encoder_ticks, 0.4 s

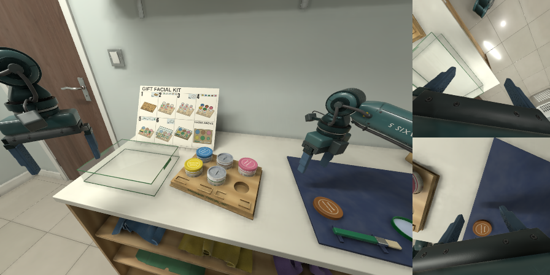R joints 91 59 -78 93 -90 103 16, 482 -341 93, 3 -1 -100, 30 -95 1, 81. L joints 143 65 -126 105 -67 98 -115, 399 350 174, 0 0 -100, -50 87 0, 110. Torso joints 246. Base. Camera 120 1 400, 87 1 -49, 1 -100 0
3088,2725,1166,3111,1028,3216,2236,81,3680,2787,614,3242,1288,3169,736,110,246,0,0,2048

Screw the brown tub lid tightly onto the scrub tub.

3088,2725,1166,3110,1028,3216,2235,81,3680,2787,614,3242,1288,3168,737,110,246,-10,57,1949
